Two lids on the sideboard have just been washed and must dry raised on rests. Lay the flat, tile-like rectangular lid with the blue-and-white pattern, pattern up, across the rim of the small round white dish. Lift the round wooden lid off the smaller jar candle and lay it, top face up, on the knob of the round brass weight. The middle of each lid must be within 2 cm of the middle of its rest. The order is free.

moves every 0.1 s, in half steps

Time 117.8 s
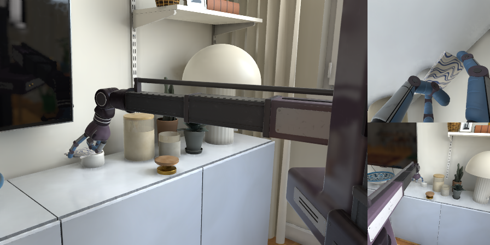C512 R416588542465591523424458550094t500526597i563535649m441533649e459533515

R508510600500526500500
R506510577500520500500
R505510555502514500500
R502510529
hold
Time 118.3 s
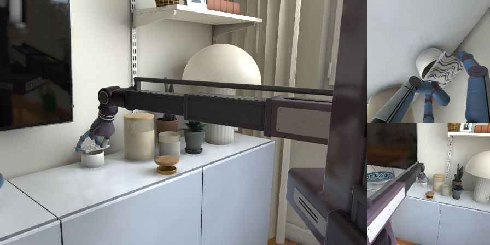C512 R417588558469591528432458560094t500526597i563535649m441533649e457533527

hold
hold
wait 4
R500514500
R500516500
R500518500
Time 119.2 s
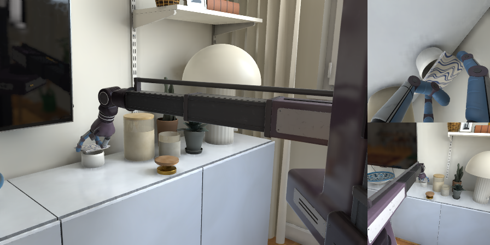C512 R418589559469591529432458560094t500526597i563535649m441533649e457534527

R500518500
R500520500
R500520500
R500520500
R500520500
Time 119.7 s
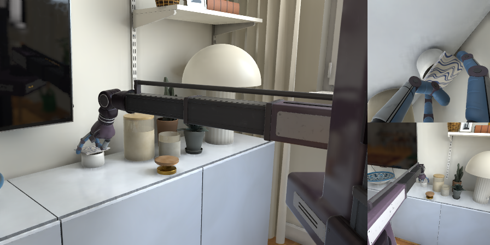C512 R418591559469591529432458560094t500526597i563535649m441533649e457536527

R500520500
R500518500
R500516500
hold
hold
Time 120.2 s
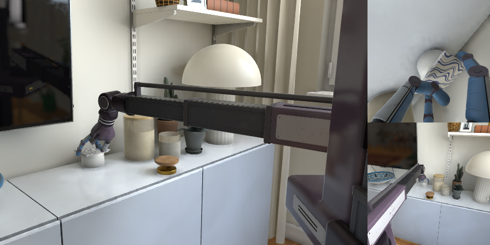C512 R417592559469591529432458560094t500526597i563535649m441533649e457538527

hold
Ri501500501m500500501
Rt500501501i498499502m501499502
Ri496498502m503498502
Rt500501502i496498502m503498502
Ri498499502m502500502
Rt500499498i499500501m501501501
Rt500499499i502502500m498504500
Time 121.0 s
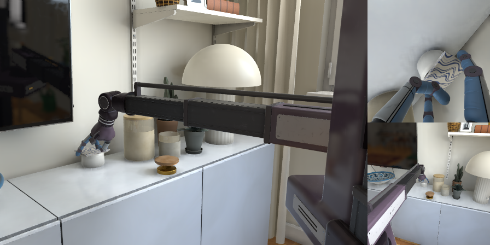C512 R417592559469591529432458560097t500527597i564535651m440533651e457538527

hold
hold
Rt500500499i508505497m491504497
Ri507505496m489505496
Ri504503497
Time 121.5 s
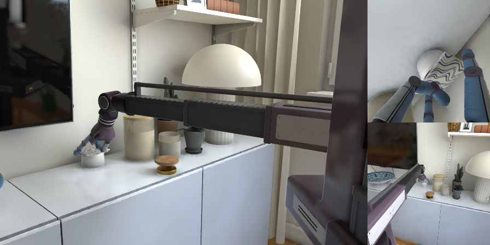C512 R417592559469591529432458560108t500526596i571540648m433539649e457538527

Ri504503497m494503497
Rt500500501i502502498
Ri501501499m499501499
R509510493t500501502
R525510481t500501502
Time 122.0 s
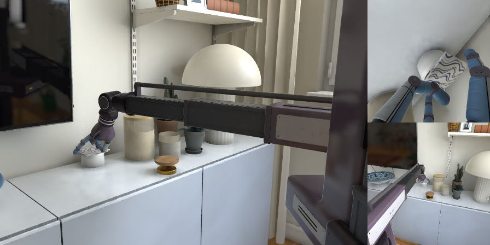C512 R418592559469591529432458560114t500527597i573542646m427542646e457538527

R547510460498500502500
R570510438t500499498
R582510428t500499499
R582510426t500499499
R571510436t500499499
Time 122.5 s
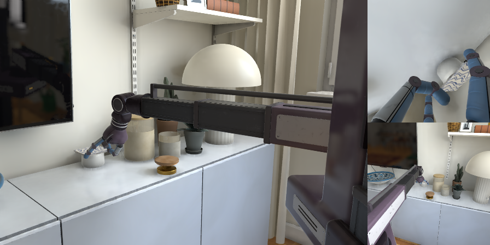C512 R433592545468591528433458560113t500526597i573542646m427542646e472538515

R552510452
R534510470t500500499
hold
hold
Rt500500501
Rt500501502
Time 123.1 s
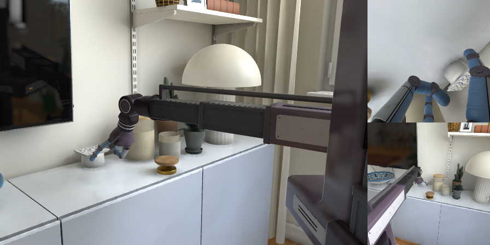C512 R439592540468591528433458561113t500526596i573542646m427542646e479538509

hold
Rt500501502
hold
R500500500t500499498e498490500
R500484500t500499499e500474500
R500464500t500499499e500458498
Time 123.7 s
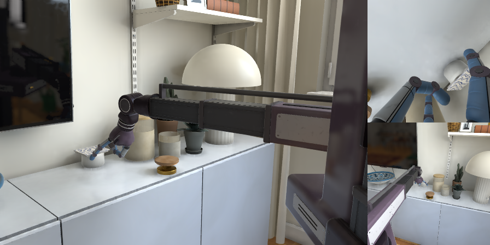C512 R439591540468591528433458561113t500527597i573542646m427542646e479536509

R500450500t500499499e502448496
R500448500e502444496
R500454500t500500499e498444500
R500470500e498460502
hold
